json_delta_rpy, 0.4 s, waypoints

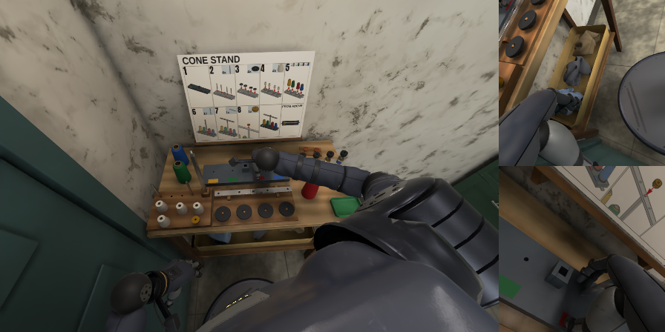R 488 -316 40, 2 -1 -100, 88 -48 2, 52, tips 15 13 124, 24 80 125, 7 80 125, -10 41 66, -21 39 60. L 266 98 -21, -13 25 -96, -34 90 28, 96, tips 15 12 123, 21 -106 124, 4 -106 125, -13 -107 122, -28 -104 102. Base. Head -33 52. Camera 111 -39 662, 52 -33 -79, -54 -84 0

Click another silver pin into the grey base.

{"right": {"position": {"x": -1.2, "y": -1.9, "z": 0.7}, "rotation": {"roll": 0.5, "pitch": 0.9, "yaw": 0.0}, "grip": 0.42, "thumb": {"thumb_x": 0.0, "thumb_y": 9.0, "thumb_z": 0.0}, "index": {"index_x": -1.0, "index_y": -9.0, "index_z": 0.0}, "middle": {"middle_x": 0.0, "middle_y": -8.0, "middle_z": 0.0}, "ring": {"ring_x": -0.1, "ring_y": 0.0, "ring_z": 0.1}, "little": {"little_x": -0.2, "little_y": 0.5, "little_z": -0.5}}, "left": {"position": {"x": 1.5, "y": -1.0, "z": -0.1}, "rotation": {"roll": -0.2, "pitch": -0.1, "yaw": 0.5}}, "head": {"pan": 0.2, "tilt": 0.0}}
